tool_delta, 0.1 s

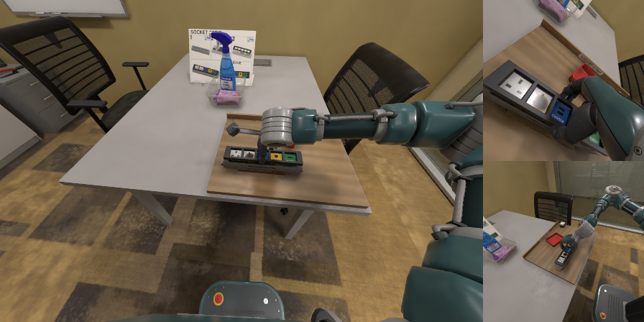R 73 415 383, 0 100 -1, 11 1 99, 52, tips 15 15 124, 23 82 126, 6 82 125, -10 40 61, -21 39 55. Camera 492, 0 76 65, 100 0 0

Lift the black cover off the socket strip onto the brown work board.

R500500490500500500485t502530493i499485498m500484496r500501497l500501498
